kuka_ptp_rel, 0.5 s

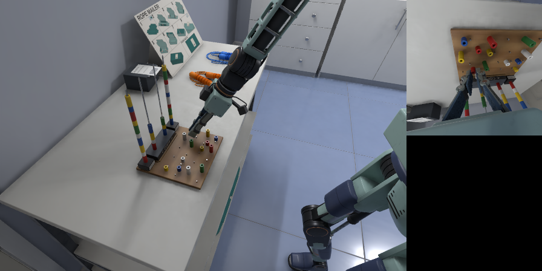R joints 50 57 27 105 45 -3 -87, 585 -217 834, 50 4 -86, -5 100 1, 12. Torso joints 421. Camera 482 362 1379, 9 -71 -70, -99 -11 -1

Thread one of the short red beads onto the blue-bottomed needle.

PTP_REL {A1 -18.04, A2 -16.64, A3 -19.80, A4 1.76, A5 9.21, A6 13.64, A7 9.41}
GRIP(9.5)
